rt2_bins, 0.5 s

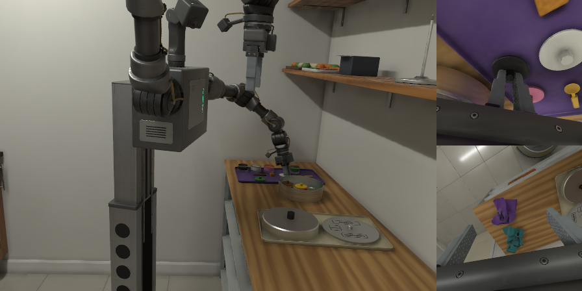R 377 -399 567, 0 0 -100, 0 100 0, 110. L 492 568 29, 30 -16 -94, 47 88 0, 13. Base. Camera 468 -1245 624, -19 95 -24, 98 21 5

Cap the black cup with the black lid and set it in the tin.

0 128 128 128 128 128 128 0 91 141 171 128 128 128 255 128 128 128
